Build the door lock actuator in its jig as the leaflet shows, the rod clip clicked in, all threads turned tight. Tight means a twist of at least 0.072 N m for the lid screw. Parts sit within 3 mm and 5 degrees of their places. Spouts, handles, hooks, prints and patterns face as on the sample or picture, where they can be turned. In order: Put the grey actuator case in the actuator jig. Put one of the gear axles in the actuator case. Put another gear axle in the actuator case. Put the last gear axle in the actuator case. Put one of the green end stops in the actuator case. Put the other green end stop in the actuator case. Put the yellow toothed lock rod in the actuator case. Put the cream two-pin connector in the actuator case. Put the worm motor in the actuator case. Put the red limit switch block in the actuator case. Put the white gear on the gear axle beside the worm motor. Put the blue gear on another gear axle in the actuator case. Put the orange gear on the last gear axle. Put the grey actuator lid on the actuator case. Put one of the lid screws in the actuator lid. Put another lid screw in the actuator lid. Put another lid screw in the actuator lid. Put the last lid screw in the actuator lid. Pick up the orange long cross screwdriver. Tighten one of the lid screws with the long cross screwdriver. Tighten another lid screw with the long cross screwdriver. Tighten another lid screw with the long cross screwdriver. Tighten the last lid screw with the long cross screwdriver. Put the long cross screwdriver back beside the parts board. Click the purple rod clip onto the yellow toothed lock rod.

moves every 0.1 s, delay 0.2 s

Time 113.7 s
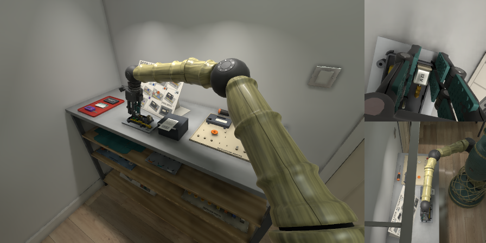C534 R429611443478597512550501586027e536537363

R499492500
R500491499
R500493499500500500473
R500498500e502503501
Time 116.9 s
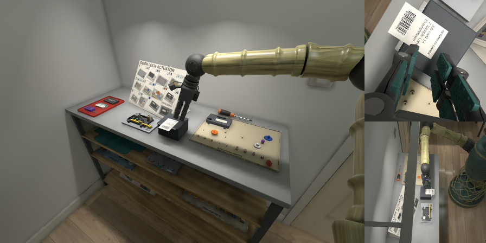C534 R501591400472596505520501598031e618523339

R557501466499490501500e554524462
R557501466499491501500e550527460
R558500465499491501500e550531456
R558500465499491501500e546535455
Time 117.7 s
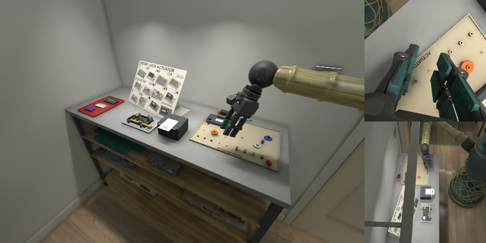C534 R550592371467594498494500600031e663547303

R556506467499496500500
R551512469499497499500
R535523479499498499500
R519531489
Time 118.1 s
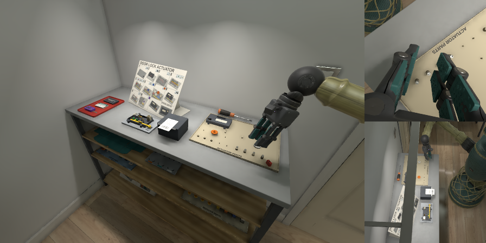C534 R575593356465594496487499599031e677568280

R508528495
R502518498
R500509499
hold
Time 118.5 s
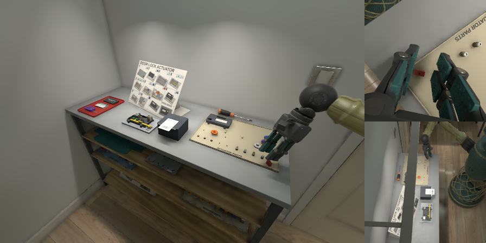C534 R582604352466594495485500599031e680581269

hold
R499499500
R499500500
R500507500500499500500
R500515500500498500500
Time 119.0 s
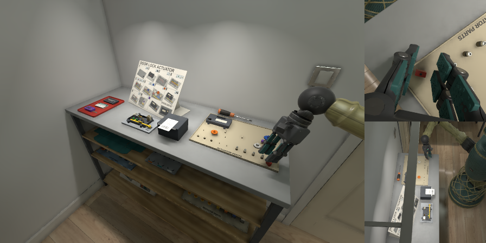C534 R583606352466594495485500599031e680582269

R500516499500498500500
R500512499500498500500
R499507500
R499502500500500500469
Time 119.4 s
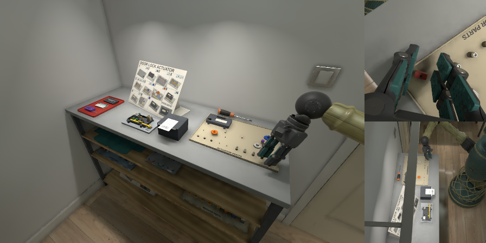C534 R583611352466594494483500599031e681583268

R499500500500500500500
hold
hold
R500499500
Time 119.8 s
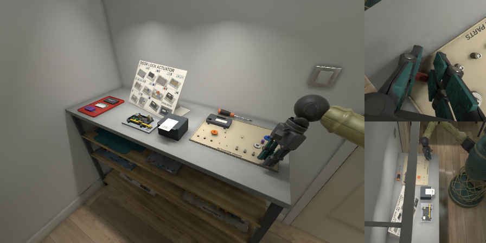C534 R583613352466594494482500598019e681583268

R500495500
R499491499
R499485499
R499477500
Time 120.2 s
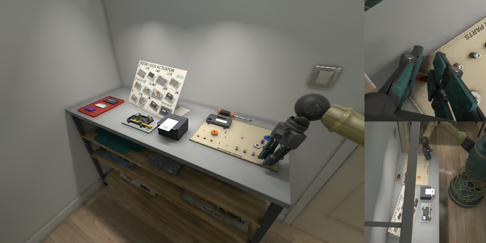C534 R583611352466594494482500598019e681583268

R496463502500501500500
R490452505500503500500
R474455514500508500500
R457467523500514500500
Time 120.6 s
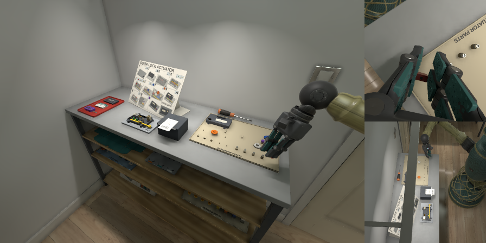C534 R582599352466594495483500599019e680580270

R445482531500518500500
R441494533500521500500
R440500533501524501500e473457543
R441501533501526501500e469461543
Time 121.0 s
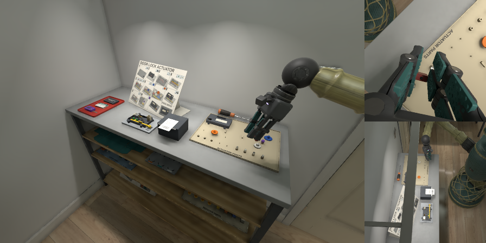C534 R563587363466594501505501600019e674561285

R440500534501528501500
R440500535502529501500
R440500533502530501500
R441500533501531501500e445457542
